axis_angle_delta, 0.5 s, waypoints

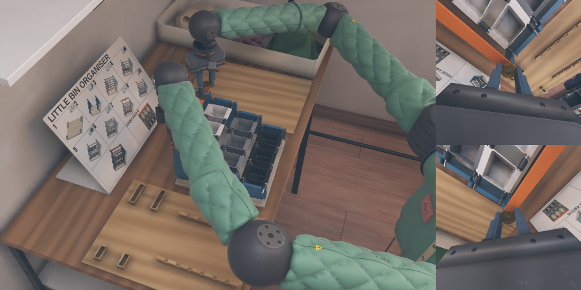R 702 -515 192, 0 0 -100, 90 44 0, 27. L 784 -278 196, 0 1 -100, -17 99 1, 27. Camera 679 604 1105, -1 -69 -73, -100 2 0

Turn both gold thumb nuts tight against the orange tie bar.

right position: 0.0 0.0 -0.1; rotation: 0.00 0.00 -1.00 55.5; gripper: 2.2
left position: 0.0 0.0 -0.1; rotation: 0.00 0.00 -1.00 55.5; gripper: 2.2
